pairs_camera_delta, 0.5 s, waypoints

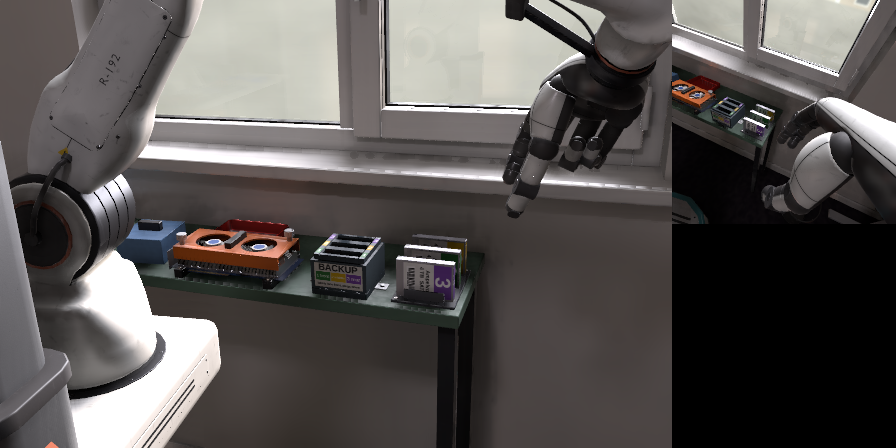R 224 -46 828, -31 84 46, 29 -37 88, 77, tips 22 16 177, 34 112 178, 9 117 178, -14 57 94, -30 56 85. Base. Camera 546, -4 -94 -35

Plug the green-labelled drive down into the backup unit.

position x=+10 y=-20 z=+126 rotation rx=+6.0 ry=-2.2 rz=+13.0 grip=-40 thumb thumb_x=+0 thumb_y=+19 thumb_z=+0 index index_x=+0 index_y=-24 index_z=+0 middle middle_x=+0 middle_y=-24 middle_z=+0 little little_x=+0 little_y=+0 little_z=+0 | base forward=+0 left=+0 turn_left=+0.0
